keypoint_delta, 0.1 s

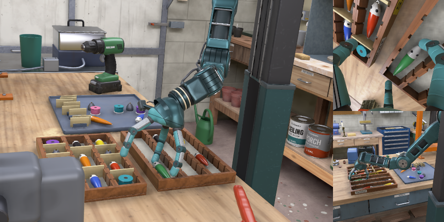R -1 441 982, -27 91 -30, 89 36 27, 129, tips 0 -73 152, 63 36 153, -63 36 152. Base. Camera 490, 2 30 95, 100 -8 0

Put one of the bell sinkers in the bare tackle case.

R500495500500499499500500500t500500500i500500500m500500500 B500500500
